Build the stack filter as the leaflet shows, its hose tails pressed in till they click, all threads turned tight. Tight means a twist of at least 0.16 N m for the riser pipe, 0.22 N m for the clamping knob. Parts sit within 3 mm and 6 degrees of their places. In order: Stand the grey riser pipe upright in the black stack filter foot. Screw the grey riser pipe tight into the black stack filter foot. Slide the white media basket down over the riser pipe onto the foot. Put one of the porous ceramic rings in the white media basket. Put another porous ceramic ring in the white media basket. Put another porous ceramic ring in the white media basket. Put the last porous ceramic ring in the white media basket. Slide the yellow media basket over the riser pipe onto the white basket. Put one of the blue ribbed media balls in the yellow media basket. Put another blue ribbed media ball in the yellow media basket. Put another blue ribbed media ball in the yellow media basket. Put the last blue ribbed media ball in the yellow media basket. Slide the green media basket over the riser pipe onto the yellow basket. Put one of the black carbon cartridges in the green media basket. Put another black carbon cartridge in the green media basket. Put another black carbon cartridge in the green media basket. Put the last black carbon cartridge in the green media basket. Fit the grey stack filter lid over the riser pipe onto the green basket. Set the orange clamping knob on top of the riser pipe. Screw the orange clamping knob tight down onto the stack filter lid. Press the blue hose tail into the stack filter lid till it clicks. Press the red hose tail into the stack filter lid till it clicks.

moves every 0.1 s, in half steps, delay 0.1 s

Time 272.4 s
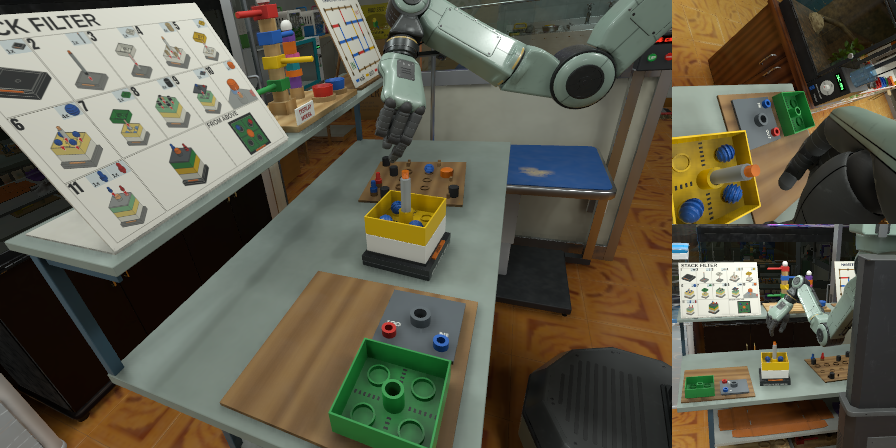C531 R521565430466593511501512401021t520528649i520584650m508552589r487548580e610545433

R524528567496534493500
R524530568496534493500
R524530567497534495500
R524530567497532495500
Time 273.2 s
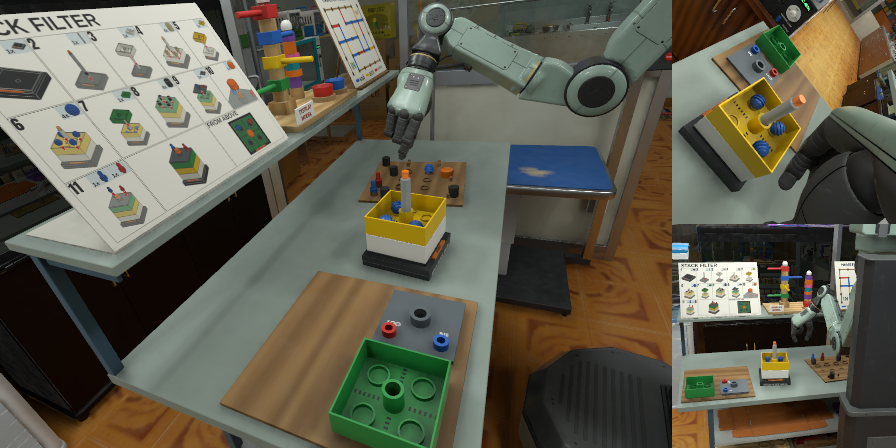C531 R532577457482597518456508410021t520528649i520584650m508552589r487548580e622551440

R526528568495534495500
R526530568495532495500
R524530568495532497500
R524528567495534497500
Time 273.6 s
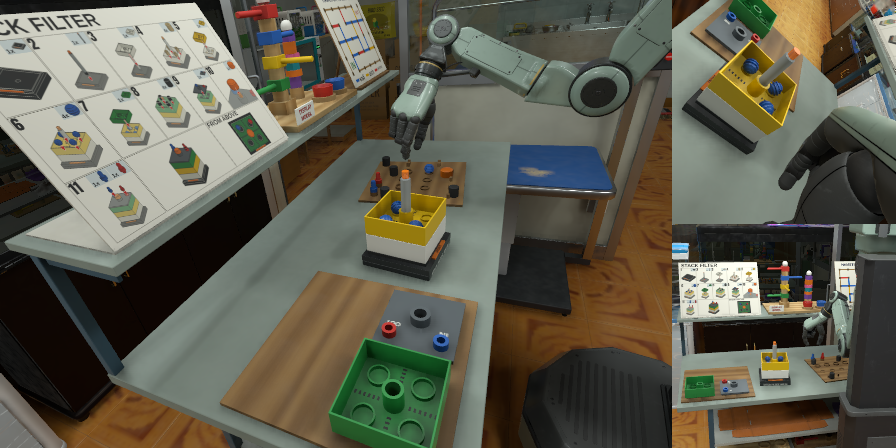C531 R538584472490598517435506424021t520528649i520584650m508552589r487548580e627552443

R524528567495534497500
R524528568493532497500
R526530568494532499500
R527528570496534499500
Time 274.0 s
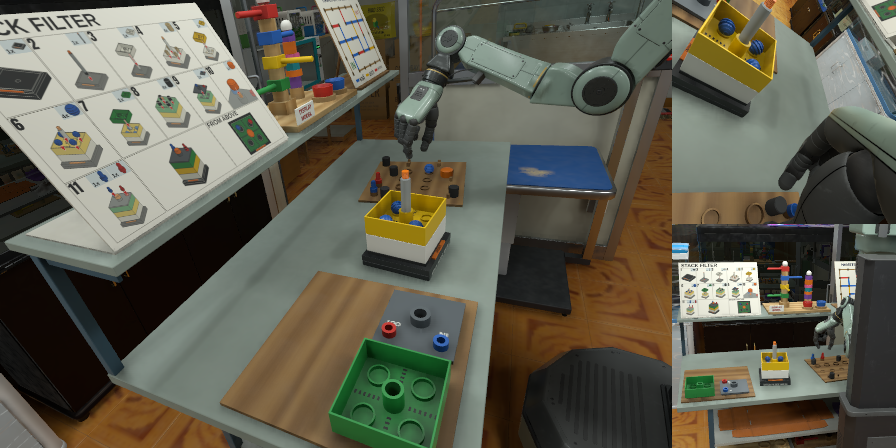C531 R544590487496599513418505443021t520528649i520584650m508552589r487548580e631553447

R526528568496534499500
R526528568494534499500
R526530568494534499500
R526530568494534501500
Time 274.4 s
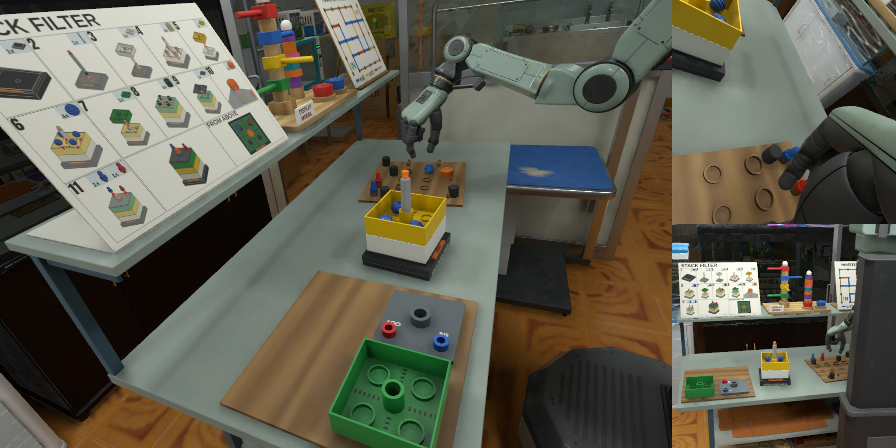C531 R551597504500600508405503468021t520528649i520584650m508552589r487548580e636552452

R526528568494532501500
R526528568494532501500
R523524563494530501500
R521522553496526501500
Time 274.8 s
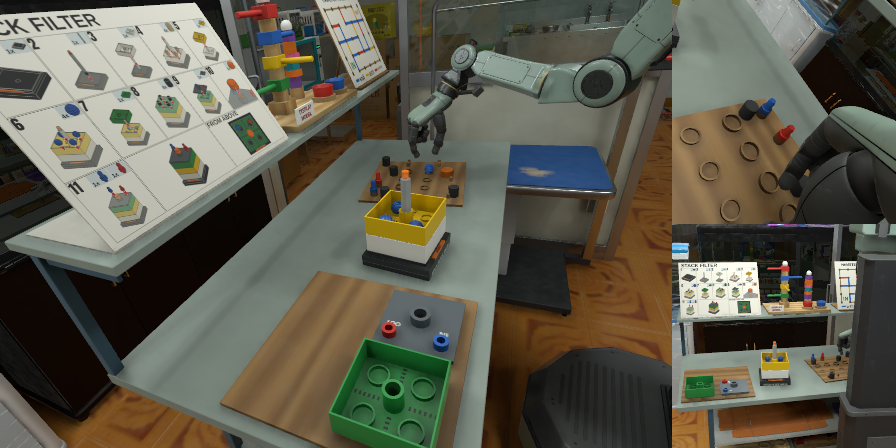C531 R556603517501600503401501490021t520528649i520584650m508552589r487548580e638552455

R514516538498520502500
R509510523500512502500
R504504511500506500500
hold
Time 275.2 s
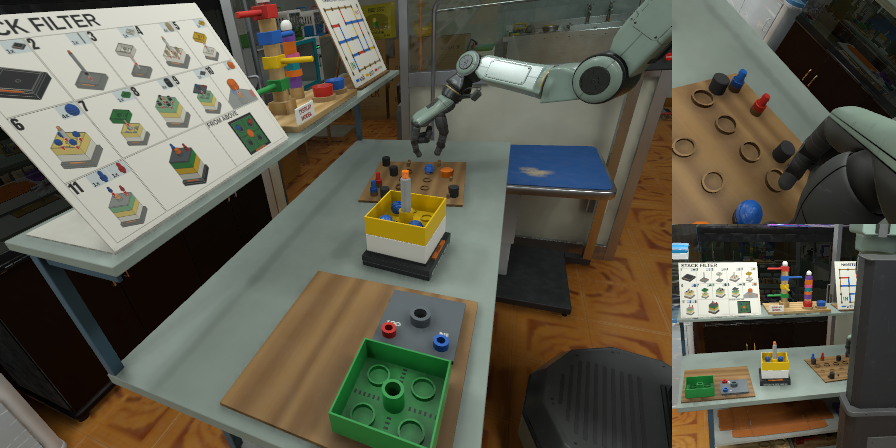C531 R560607526500600500400500505021t520528649i520584650m508552589r487548580e639551458

hold
R498514490
R498528482
R498536482
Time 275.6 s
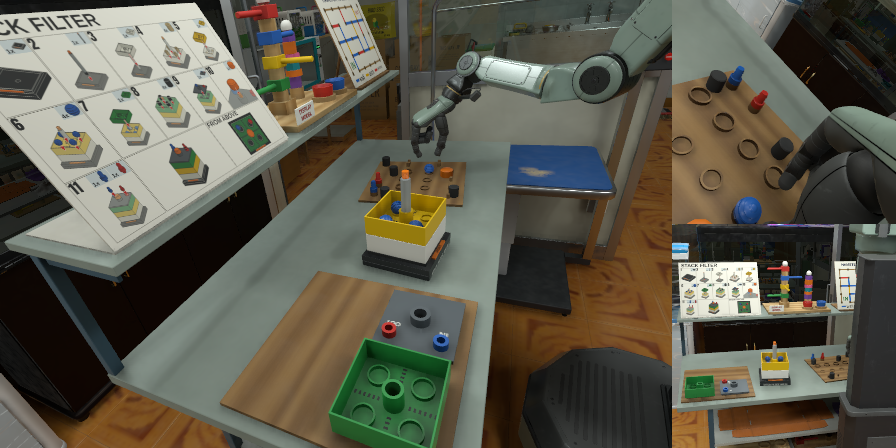C531 R560608526500600500400500506021t520528649i520584650m508552589r487548580e639551458

R497536486
R498534492
R500526498
R500512500
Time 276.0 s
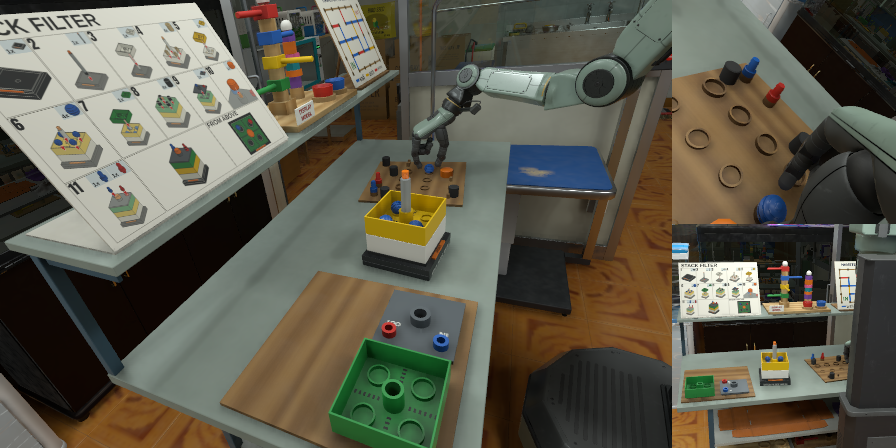C531 R559616523500600500400500506021t520528649i520584650m508552589r487548580e640552456

R500502500
hold
Rt500502500i500498500
Rt500506500i501495500
Ri501495500
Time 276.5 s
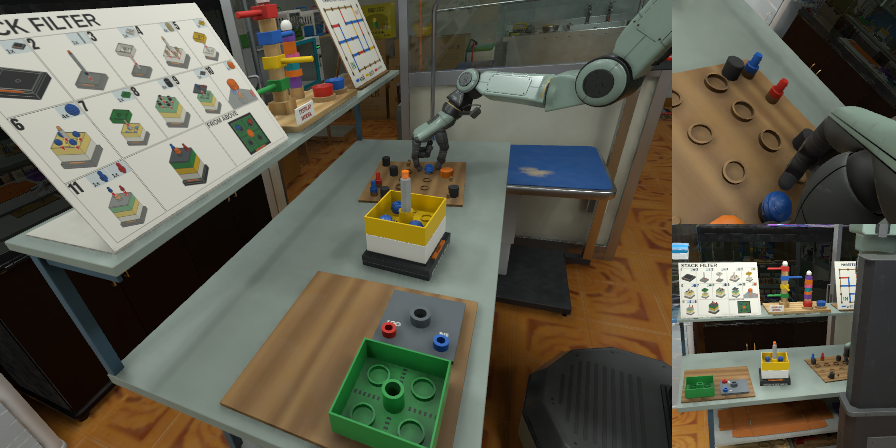C531 R560618523500600500400500506021t520528649i520584650m508552589r487548580e640552456

Rt500505500i501494500
Rt500499500i500495500
R500500500t500501500i500499500
Rt500506499i500496499m500501499r500500499
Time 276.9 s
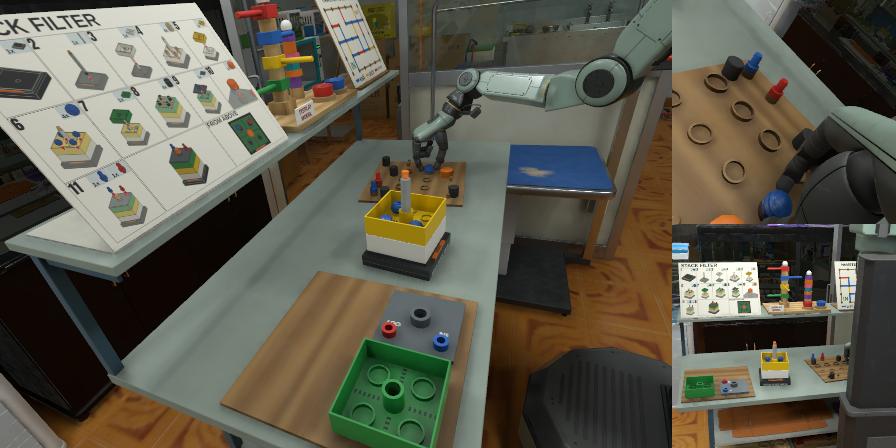C531 R560617523500600500400500506015t520531649i521579651m508552589r487548580e640552456

Rt501511498i501494498m500500496r500500496
Ri501493498
Ri501492498m500500496r500500496
Rm500500496r500500497
Rm500500496r500500497
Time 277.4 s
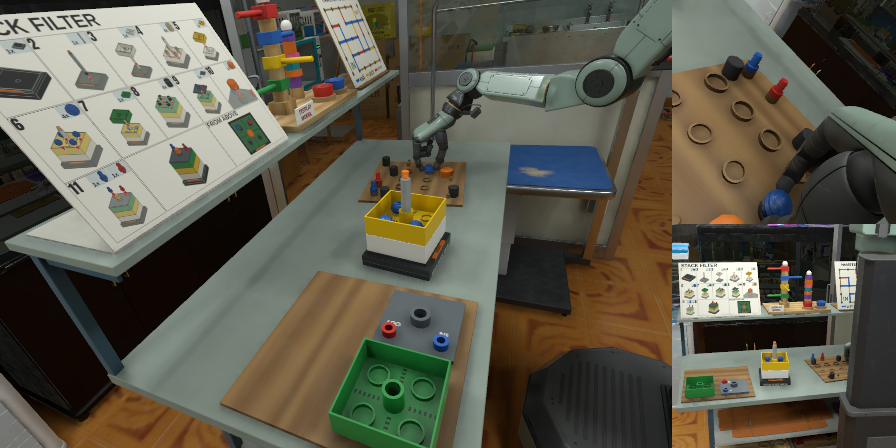C531 R560618523500600500400500506013t520533649i521579650m508552585r487548576e640552456

Rm500500496r500501497
R500498500m500500496r500501497
R500484500
R499468496m500500497r500501497
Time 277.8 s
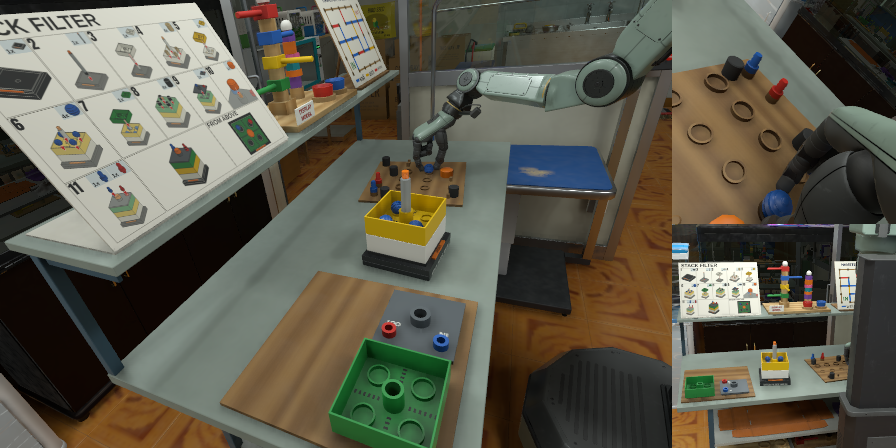C531 R560617523500600500400500506013t520533649i521578650m508552580r487549572e640552456

R496466480500506500500
R492472461500514500500t500509498m500501498r500501498
R487472435500522500500r500501498
R481468418500528500500
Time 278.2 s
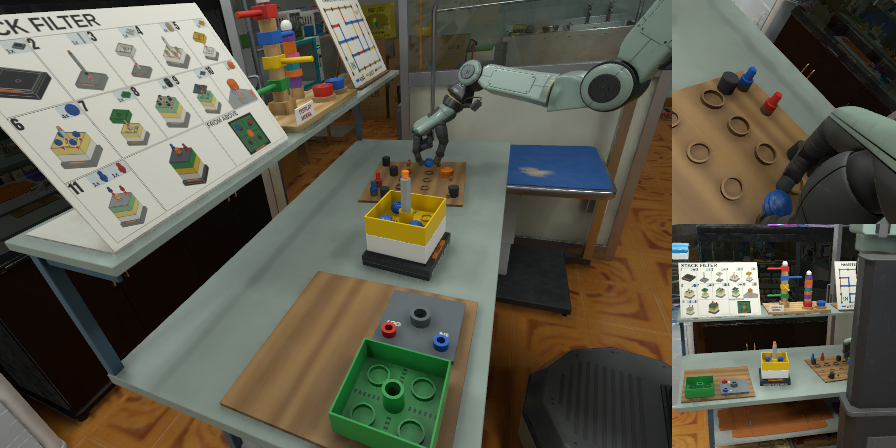C531 R559611519500600500401500511013t520533649i521578650m509553577r487550569e641555451

R479468408500532500500
R479468406500534500500
R478468404500534500500
R478468404498534500500
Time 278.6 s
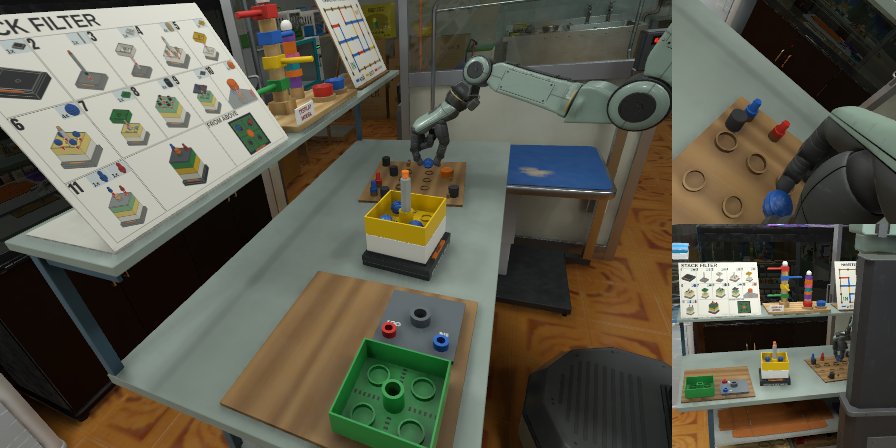C531 R554604500500600501406500534013t519533649i521578650m508553576r487551567e646561436

R477468407498532500500
R477468407498532498500
R479468406498534498500
R479468406500534500500
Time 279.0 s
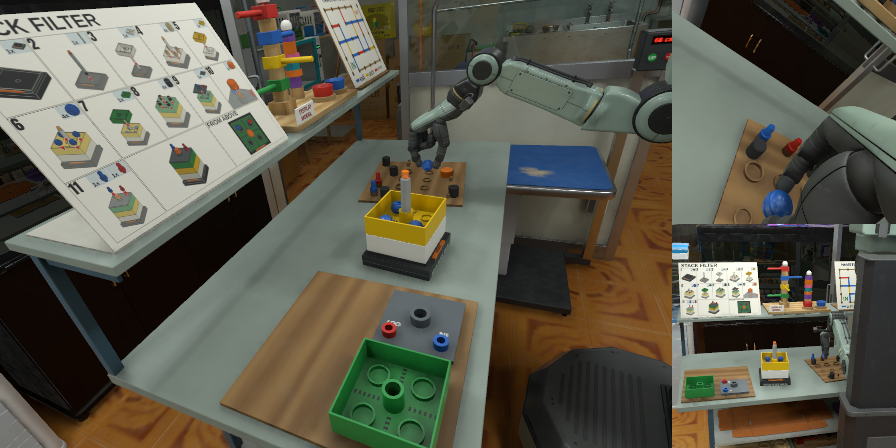C531 R549596479500600500418500557013t519533649i521578650m508553576r487551567e649563425

R478468404500534500500
R476468405498534498500
R477468407498532498500
R477468407498532498500
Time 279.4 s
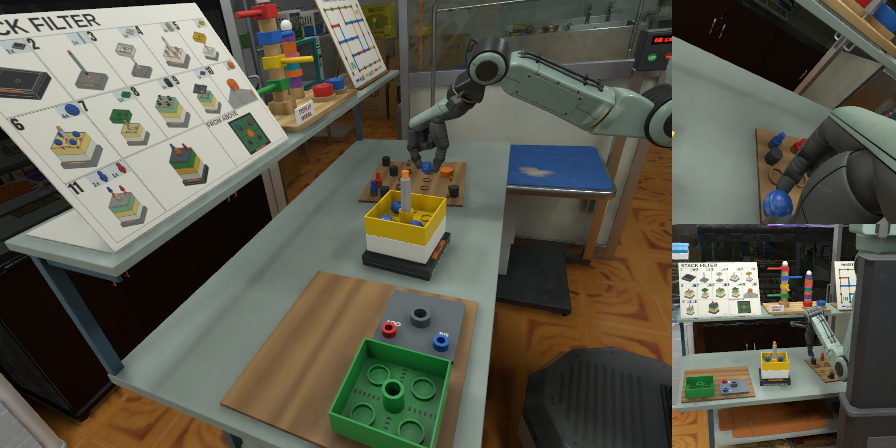C531 R544589458500600501435499576013t519533649i521578650m508553576r487551567e646563420

R477468407498534498500
R477470407498534498500
R477478411498532498500
R479490419500528498500
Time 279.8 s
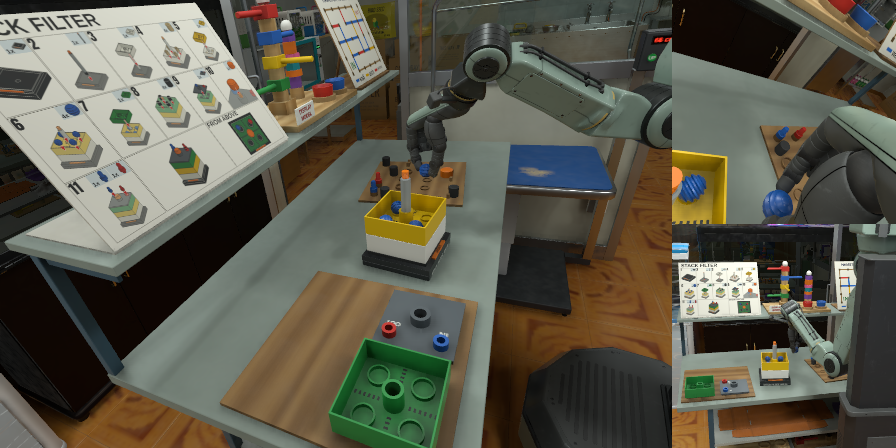C531 R539582438499600500457499590013t519533649i521578650m508553576r487551567e635560414

R485512436500522498500
R489534455498516498500
R495550475498508498500
R498552488498504500500
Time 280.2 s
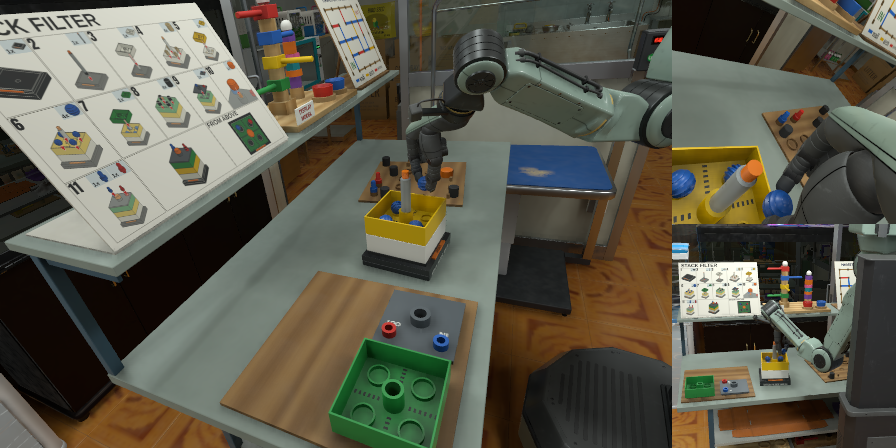C531 R535586422500600501475499597013t519533649i521578650m508553576r487551567e628557407

R499542496
R500528500
R500514500
hold
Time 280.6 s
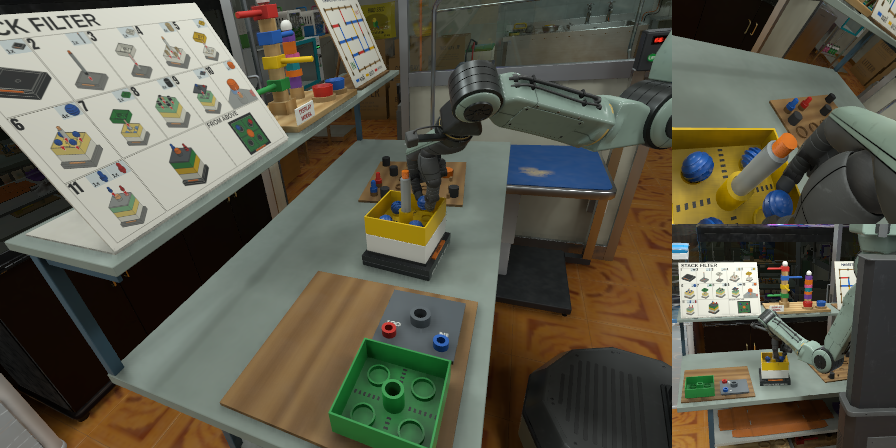C531 R535593421500600500476500597013t519533649i521578650m508553576r487551567e629557407

hold
R500504502
R500510502
R500514502
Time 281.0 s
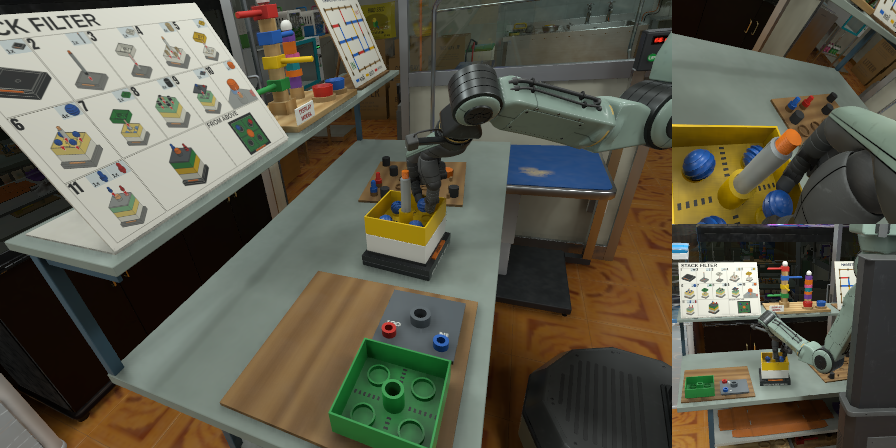C531 R535595422500600500476500597013t519533649i521578650m508553576r487551567e630557408

R500512500
R500510500
R500508500t502509498m500501499r500501500
R500506500
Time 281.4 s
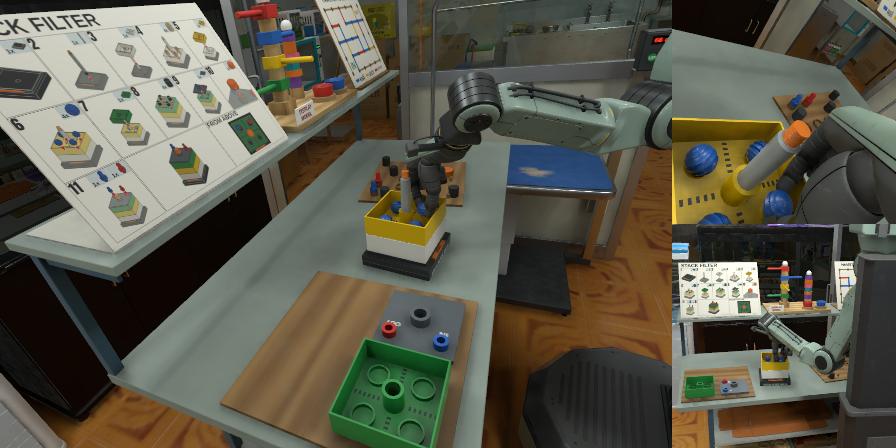C531 R535597422500600500476500597013t519533649i521578650m508553576r487551567e630558408

hold
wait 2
Rt500504499i500496499
Rt499500500i500499500
Rt500499500i500501500
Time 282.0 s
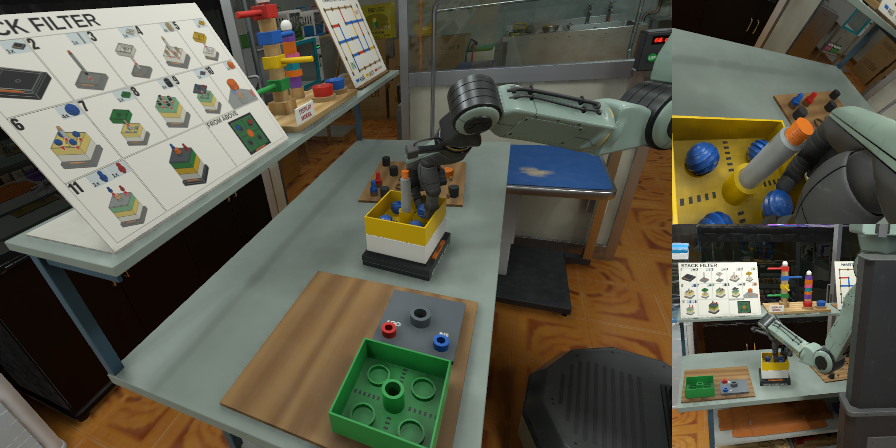C531 R535598422500600500476500597014t520533649i520579650m508554575r487552567e630558408

hold
Rt500499500i500501500
Rt500499500i500501500
Rt501496500i500503500
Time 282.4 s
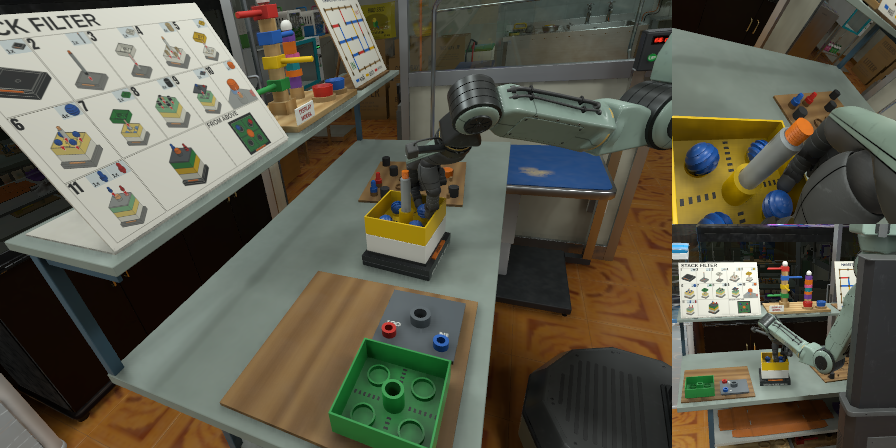C531 R535598422500600500476500597016t520532649i520580650m508554575r487552567e630558408

Ri500504500
Rt500496500
Ri499503500
R500498500
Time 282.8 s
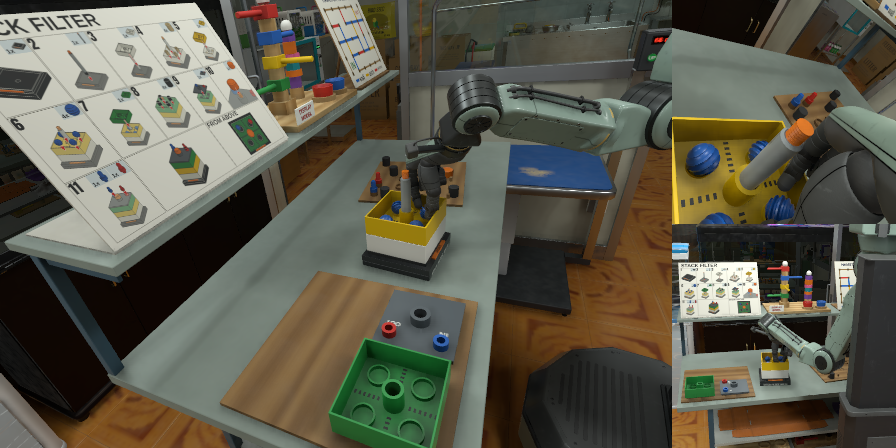C531 R535598422500600500476500597020t521529649i521583650m508554575r487552567e630558408

R500492500t499498500
R500480500i499503500
R500466500t499500500
R504448491500496500500t500501500i500499500m500499504r500498503
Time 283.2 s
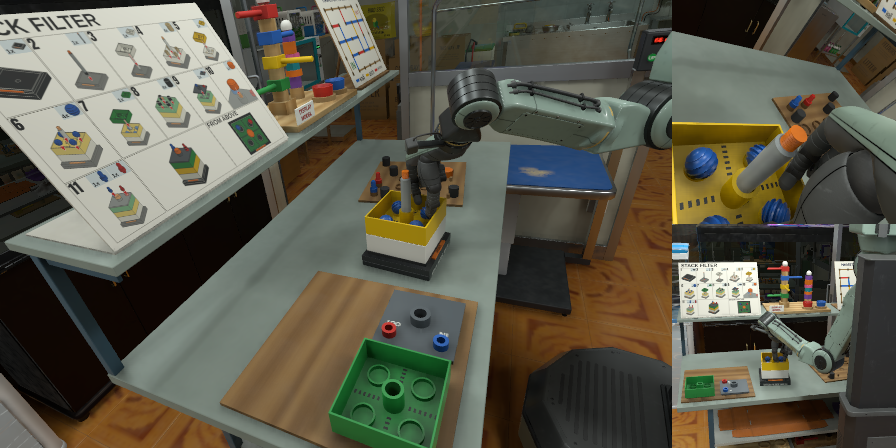C531 R535595422500600500476500597023t520527649i520585650m508554575r487552567e629557408

R512432479500490500500t500502500m500498508r500497507
R521428465500482500500i500498500m500498509r500497508
R529438451500476498500i500499500m499499508r500498507
R519448443500470498500m499500506r500500505
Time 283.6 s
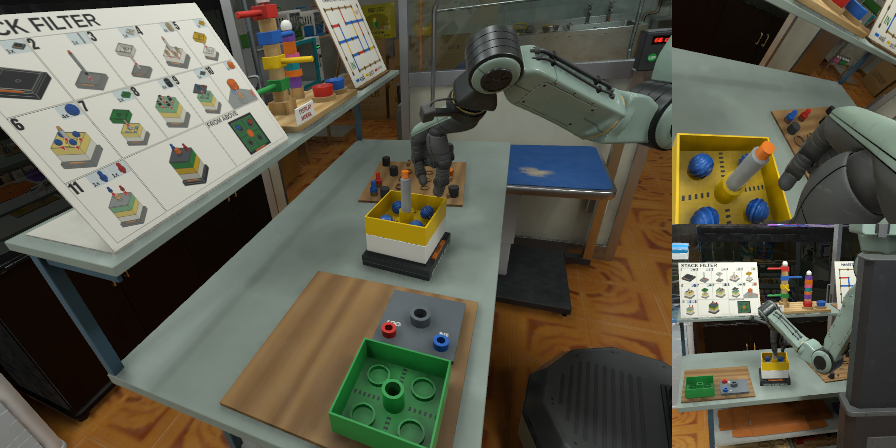C531 R538580416499600500466500594020t520529649i520584650m508552584r487549575e630557406

R497452444500468500500m500500503r500500504
R469452447500466500500m500501502
R441452451500466498500m500501502
R430456457500468498500
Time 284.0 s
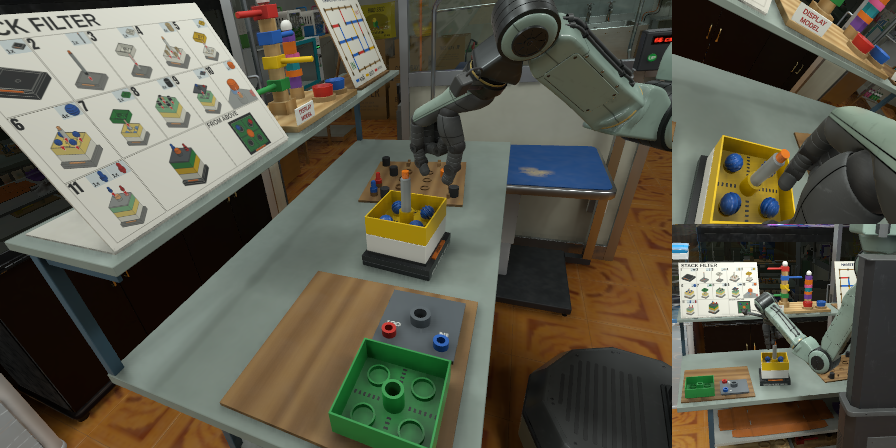C531 R535570404500600500444500583020t520529649i520584650m508552588r487548579e629556403

R432462467500474500500
R447472478498480502500
R465482489498488502500
R481490496498494502500
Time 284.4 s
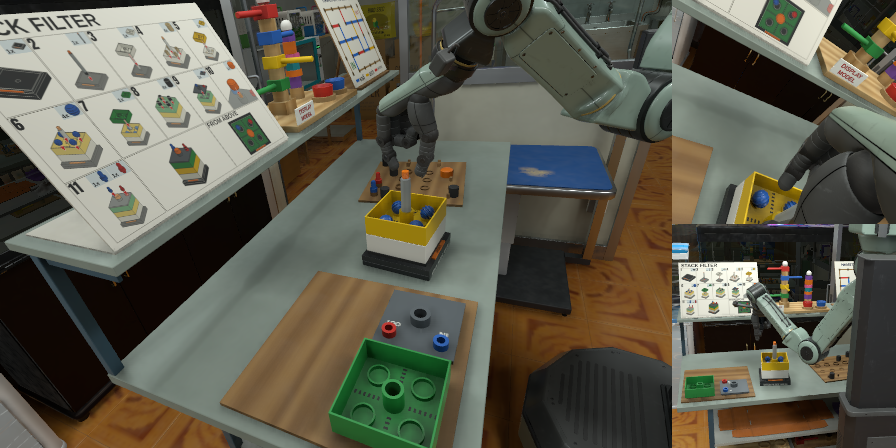C531 R522562397501600500430500571020t520529649i520584650m508552589r487548579e617550399

hold
R498500500500500500500
hold
hold
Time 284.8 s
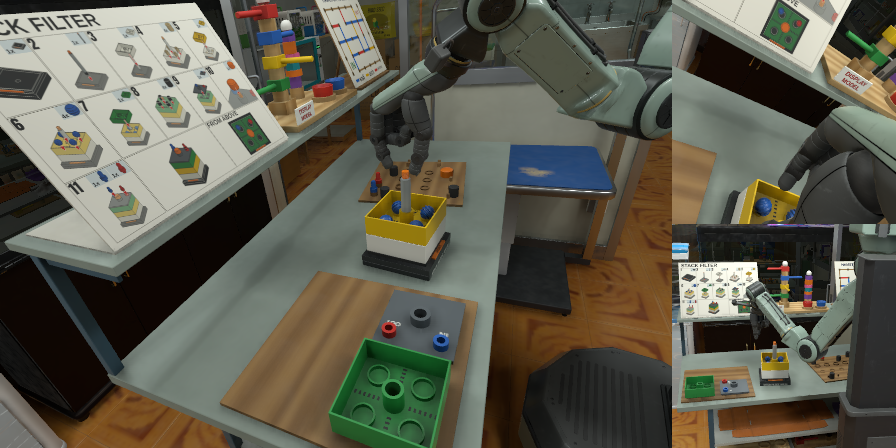C531 R520561397500600500429500570020t520529649i520584650m508552589r487548579e615549399

R502500500t500498500i500503500m500500501
Rt499481502i500522499m499504512r500500507
Rt499455497i500542493m497533540r498511531
Rt500438483i503560480m496571542r496554554
Rt500447476i504548478m498592523r494598537
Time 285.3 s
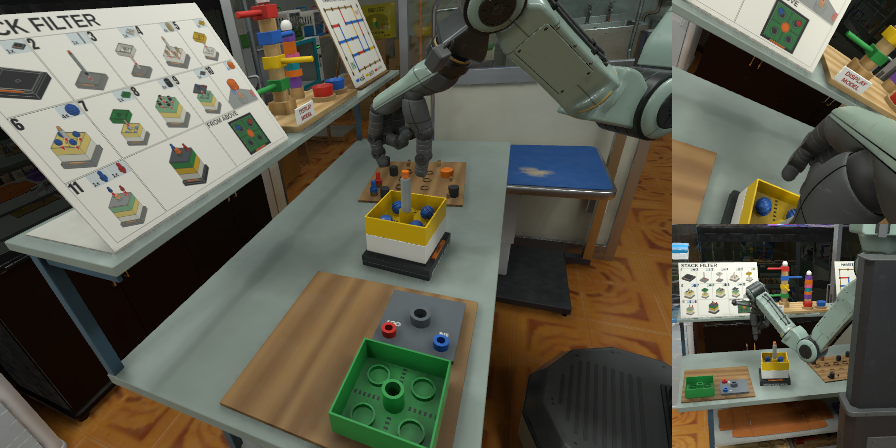C531 R520561397500600500429500570073t519499650i520615647m506568618r486552600e615549399

Rt498470481i506528484r499588514
Rt500489490i505512492r502551491
Rt501497495m501514494r503518492
Rr501511494
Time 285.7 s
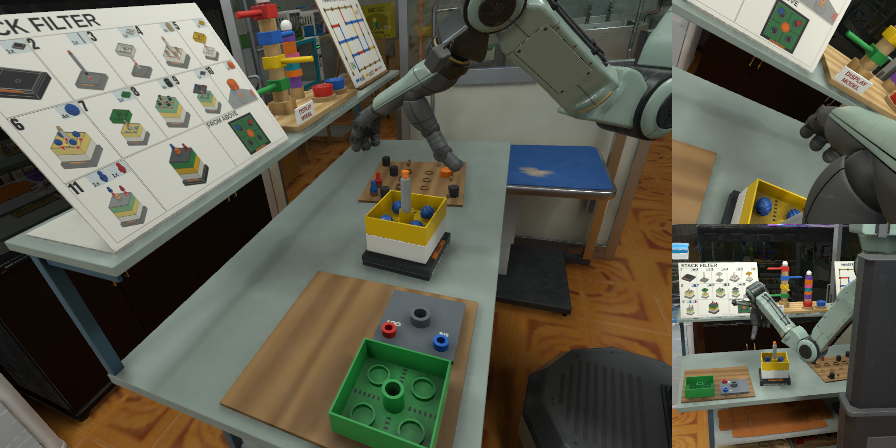C531 R520561397500600500429500570115t518458628i526653628m505649630r483645629e615549399

R498506492500498500500t500503501i501495504m500499503r500501502
R495514476498496502500t500506507i500491508m500492508r500494507
R491526455498494502500t500509509i500488510m500489510r500489510
R489540435496490503500t500512509i500489509m500489509r500488510
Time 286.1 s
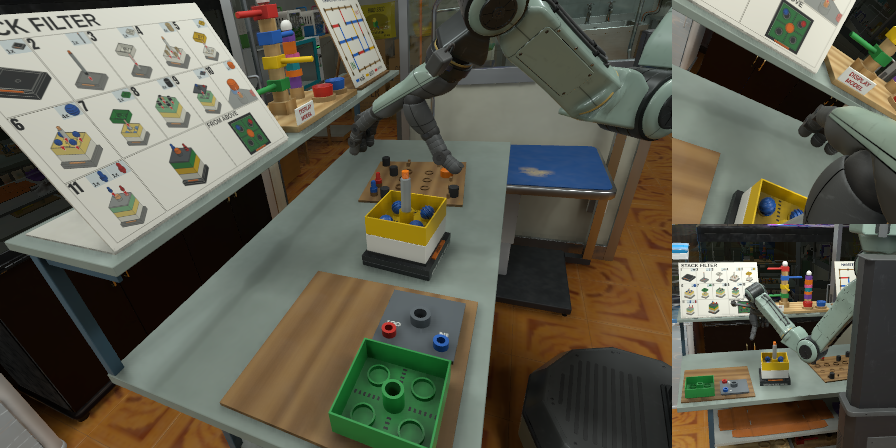C531 R519563395500600500428500569115t519460629i527651630m505651631r484651628e616549399

R486548421496488503500t500512508i500489508m500490508r500494504
R485550415496488503500t500509506i500495504m500495504r500495504
R483550416495488505500m500499501r500497502
R485550417495488505500t500495497i500499500m500499500
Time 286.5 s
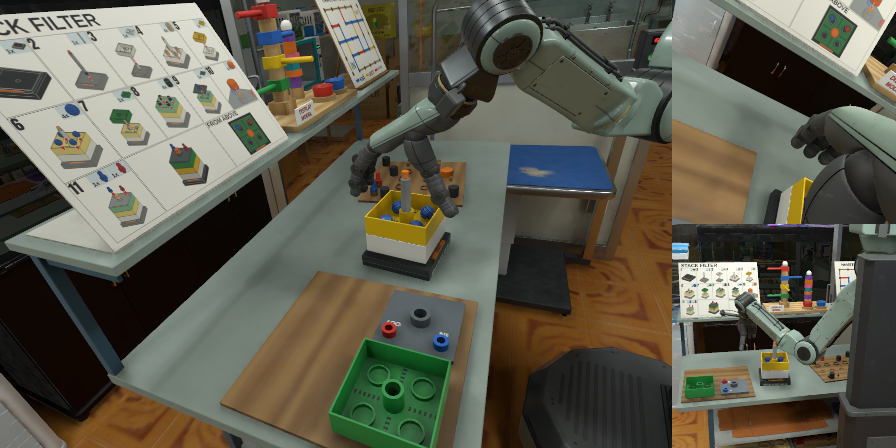C531 R516573378498600498422500563115t519474640i527638641m505639642r484640636e617549394

R485550415495488503500t500491494i500499501m500498501
R484550413495488503500t500496497
R482552414495488505500t500503501i500499501
R483552416495488505500t500505503
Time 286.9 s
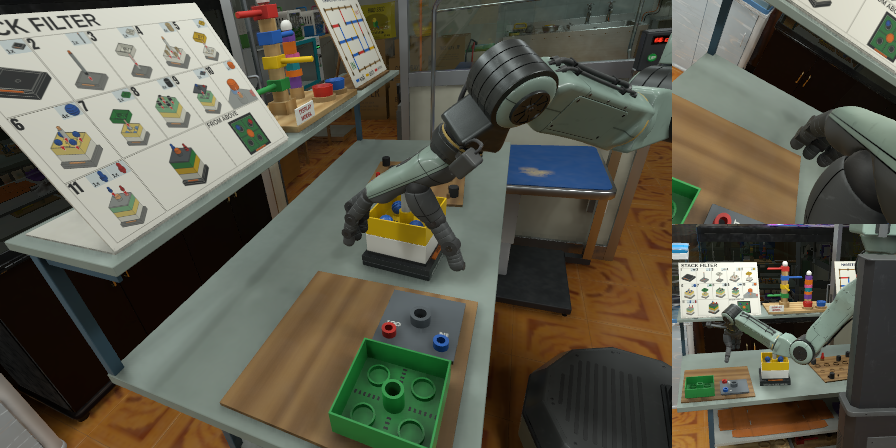C531 R512584360497600494417500556115t520469637i527638641m505638642r484638638e617547388

R483550416493488504500
R485550415493488504500t500503501i500497501m500499501
R484546422495488503500t500500499i501500500m500500501
R486540431495488503500t500501501i500501500m500501500
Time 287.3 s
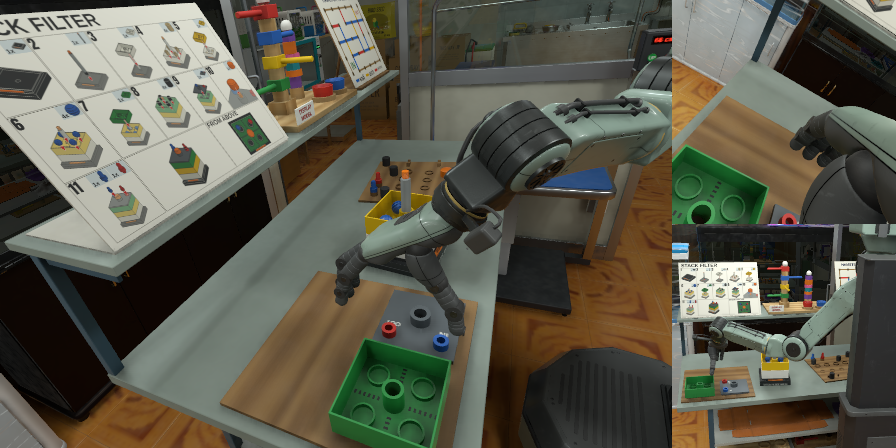C531 R508595341495599490412501548115t520474640i527636642m505637643r484638638e613542381

R489530449495492503500t500504502i500499501m500499500
R493520467496496503500t500507503i500497501m500498500
R496508482498498502500t500500501i500501500m500500499
Rt500497499i500502499m500501500
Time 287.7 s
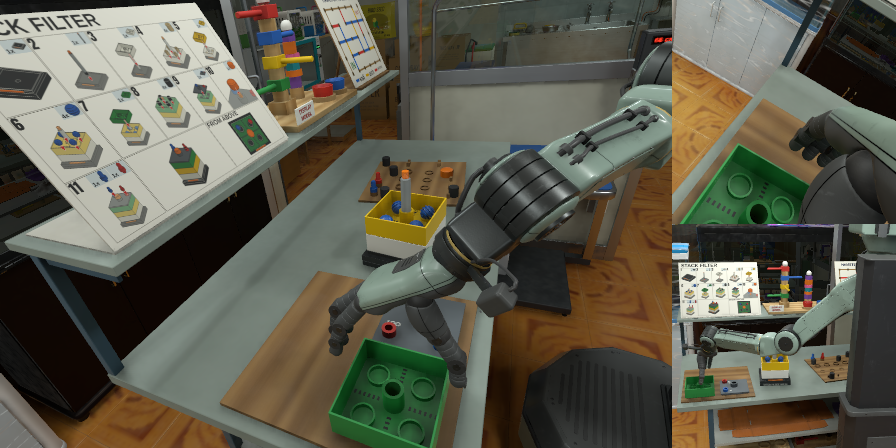C531 R506603329495599488409500542115t520478642i527635643m505636643r484638638e610537375

hold
hold
R498516502
R496530501
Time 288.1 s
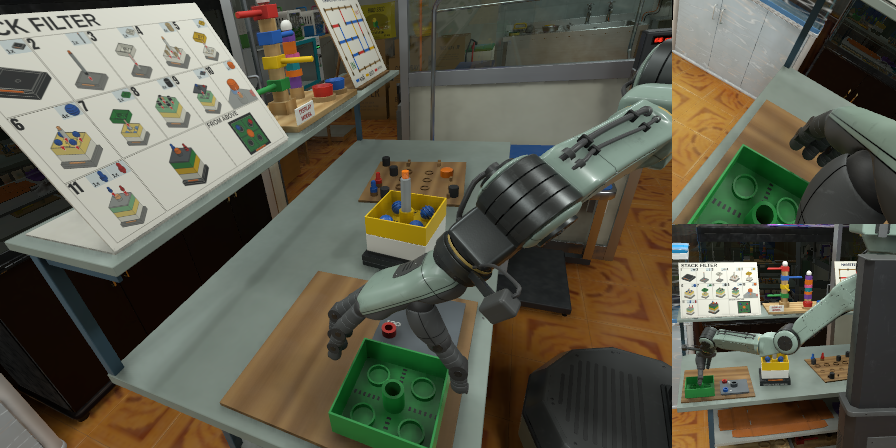C531 R506603328494599487409500542115t520476641i527637642m505637643r484638638e610536375

R498536500
R498536500
R500532502
R500522502
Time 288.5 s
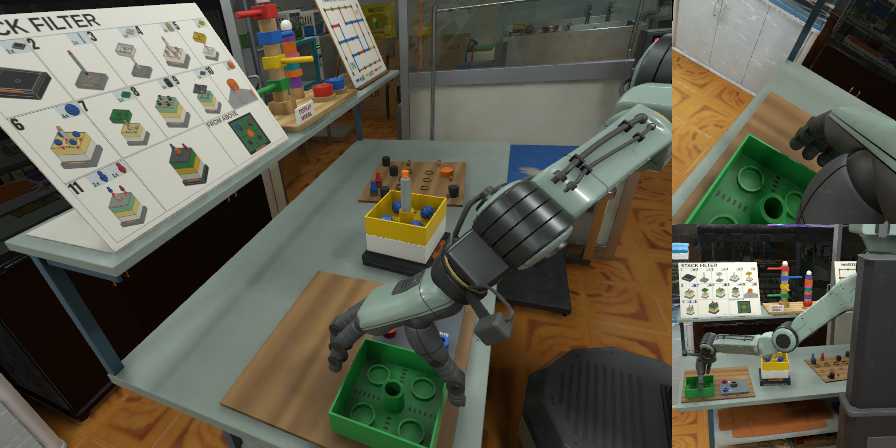C531 R505611328494599487409500542115t520475641i527637642m505637643r484638638e608534374

hold
R500502500
hold
Rt500502501i500499501m500498501r500498501
Rt500505503i500495503m500495503r500495503
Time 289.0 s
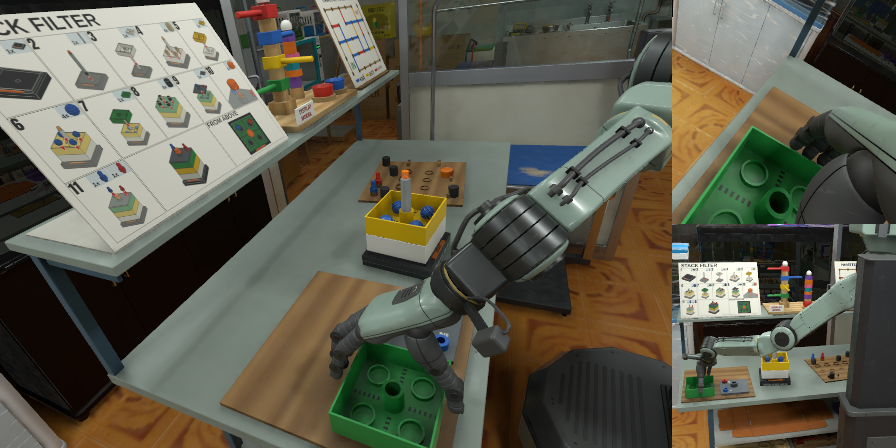C531 R505613329494599487409500542115t520475641i527637642m505637643r484638638e607533373

Rm500495503
Ri500495503m500495503r499496503
Rt500502502i500496503m500495503r499496503
Ri500496503m500495503r500496503
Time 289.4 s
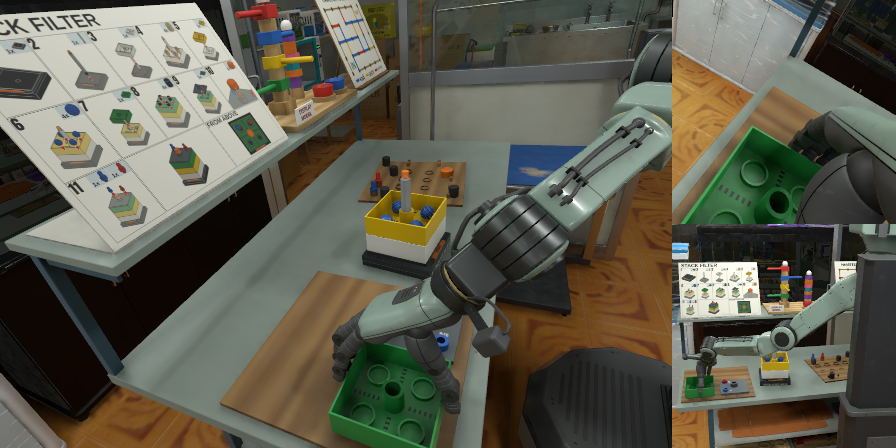C531 R505613329494599487409500542115t519480644i527632645m505631647r484633642e607533373

Rt500504502i500496502m500495502r500495503
Rt500500499i500499500m500495502r500494502
Rt500507502i500495502m500499500r500494501
Rt500514504i500492503m500498500r500498500
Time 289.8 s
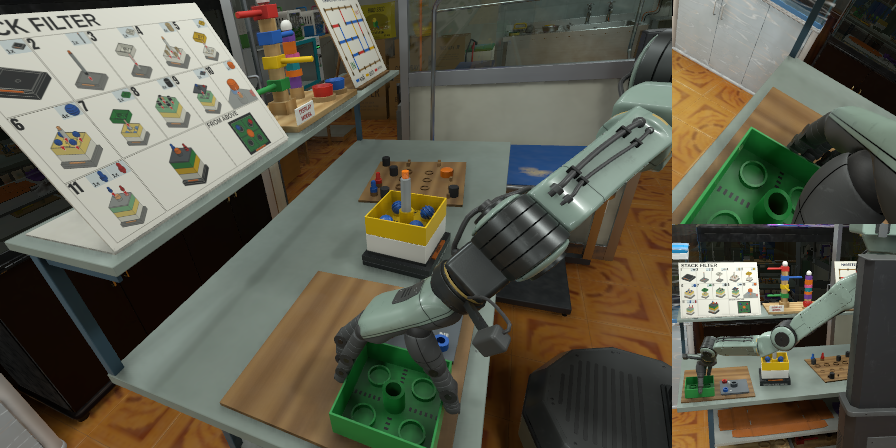C531 R505613329494599487409500542115t519480644i527630647m505627649r484628645e607533373

Rt500521506i500488504m500497500r500497501
Rt500521505m500495500r500496501
Rr500498501
R500502500t499519504i499487504
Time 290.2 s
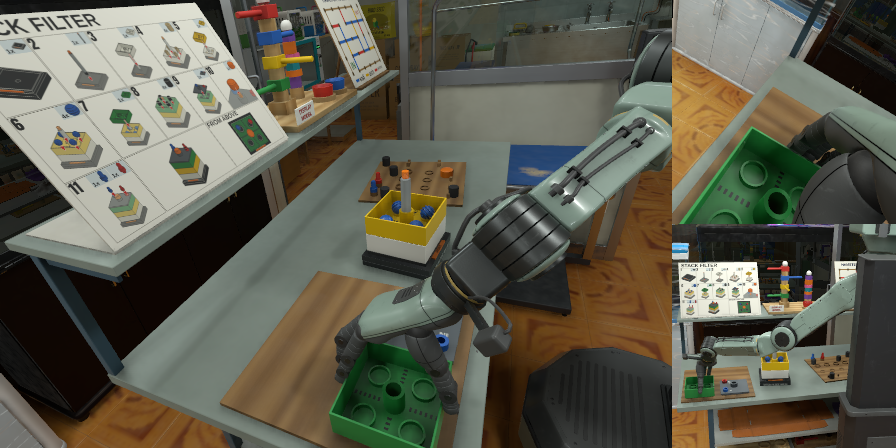C531 R505613329494599487409500542115t520482645i527630647m505628649r484627645e607533373

Rt498518504m500494501
Rr501496501
hold
R500500500
R500482500
R500460502t497517503i500486504
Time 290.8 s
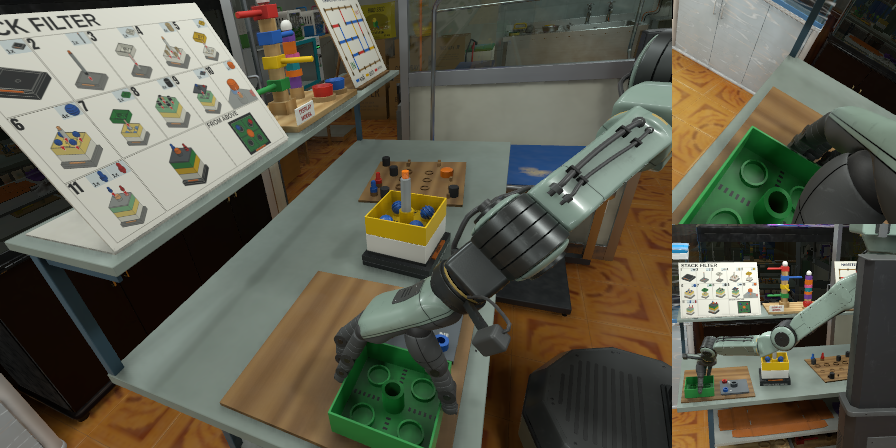C531 R505613329494599487409500542115t520483645i527630647m505628649r484628645e607533373

R501436506
R503420514
R505418525
R508420537
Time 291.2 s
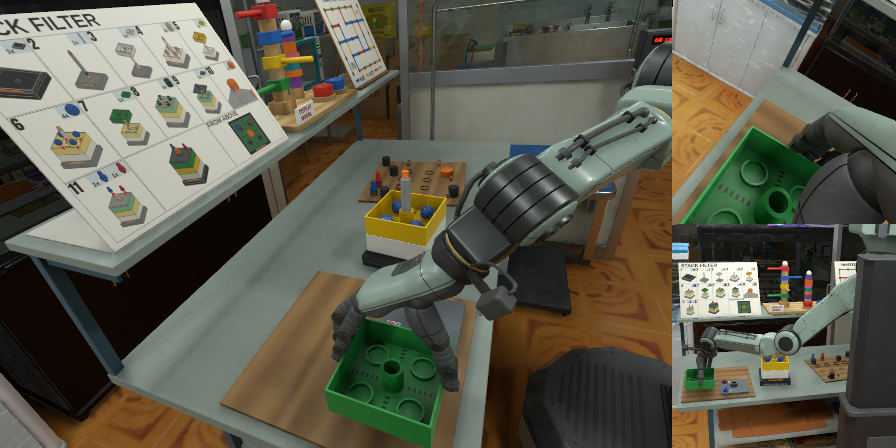C531 R506601330494599487409500542115t520483645i527630647m505628649r484628645e610538376

R511428555
R513434571500502500500
R518444586
R519454594502502500500
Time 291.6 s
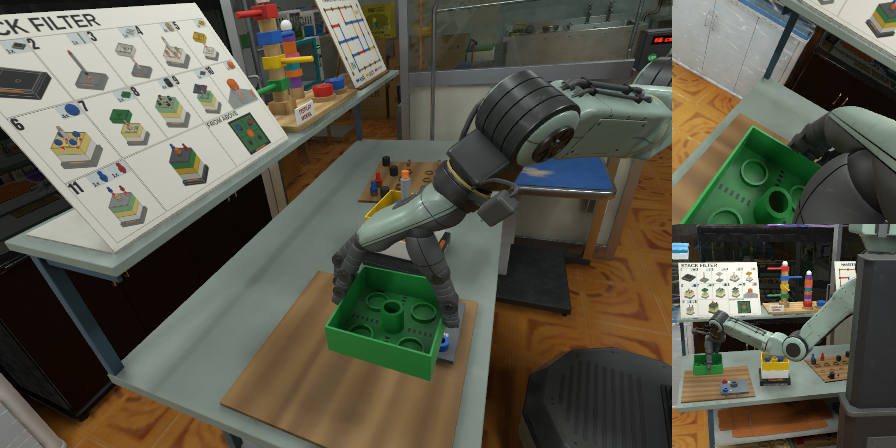C531 R508585341494599487410500543115t520484646i527630647m505629648r484628645e615544383

R521460600502504498500
R519462600500504498500
R519464600500504500500
R521464600
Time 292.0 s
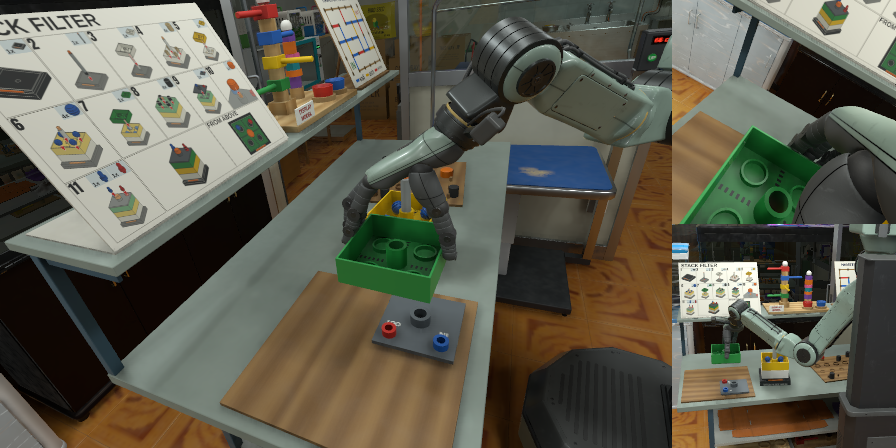C531 R513576362493599487411500545115t520484646i527630647m505629648r484628645e620550393

R521462602502502500500
R521462600502504500500
R519462600t497515503i500485504m501493501r500495501
R519462600
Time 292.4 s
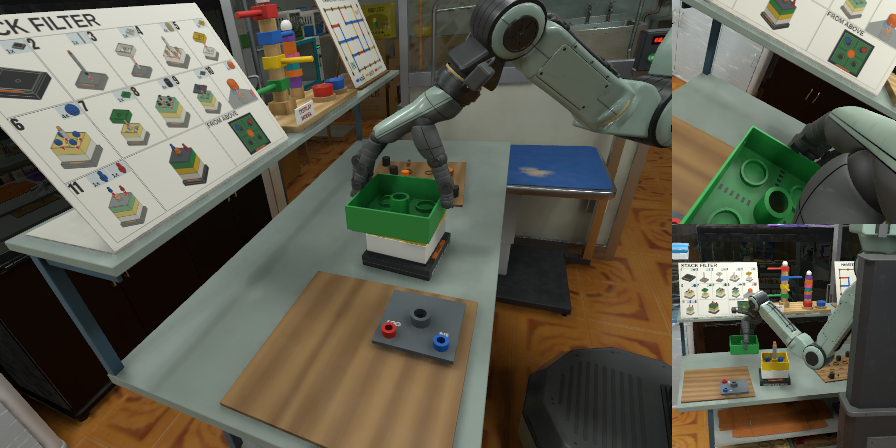C531 R518568384493599487412499547115t520484646i527630647m505629648r484628645e623554402

R521464600500504498500
R521464600
R517466592502504500500
R515474581
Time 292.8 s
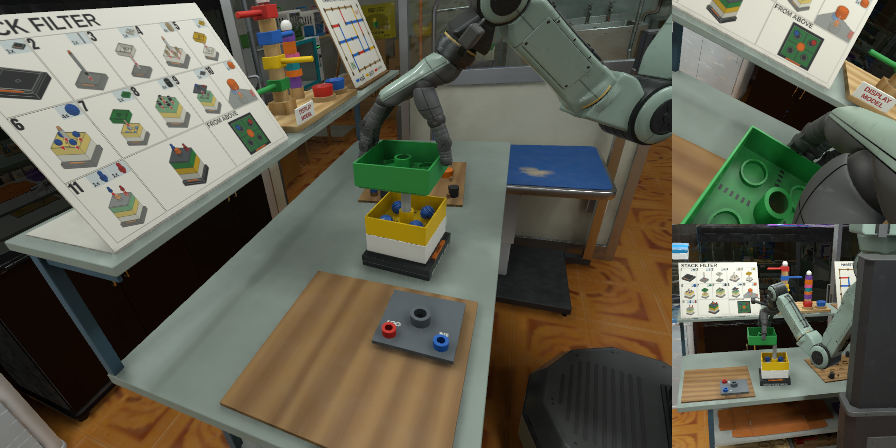C531 R522560406493599487412500548115t519483645i528629647m506628648r484628645e624555410

R512496559
R508518537
R504528518
R503526505500502500500
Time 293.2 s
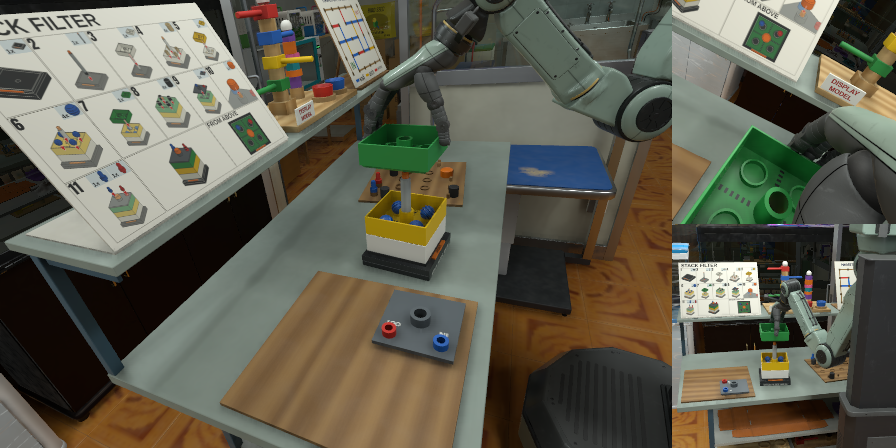C531 R525558419493599488413500549115t519483645i528629647m506628648r484628644e626556415

R500514500
hold
hold
hold
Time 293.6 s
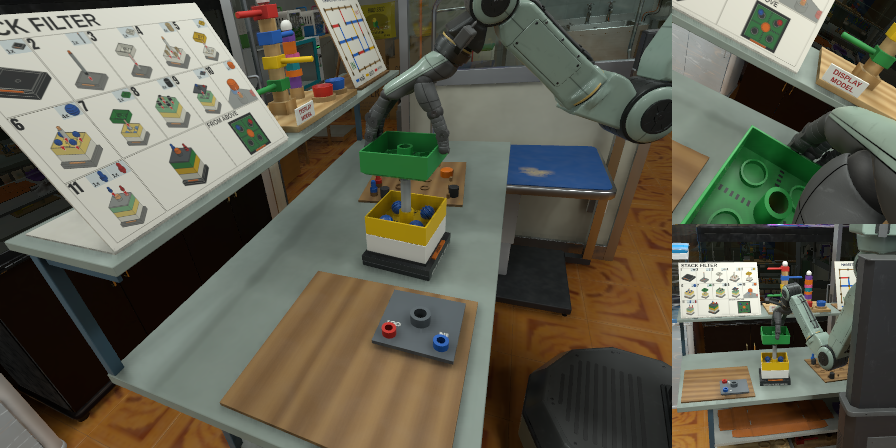C531 R525562420493599488413500550115t519483645i528629647m506628648r484628644e628557415

R502504500
R502508500
R500512500502502498500
R500512500t499515503i499487504m499493501
R500510498
